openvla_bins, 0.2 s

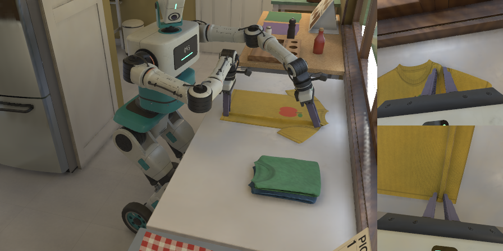R 169 -61 1644, 3 84 54, -30 52 -80, 21. L 532 -12 1540, 42 83 37, -31 51 -80, 21. Base. Camera 1601, -3 -85 -53

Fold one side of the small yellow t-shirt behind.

128 128 129 128 128 128 32 128 129 128 129 128 128 33 128 128 128
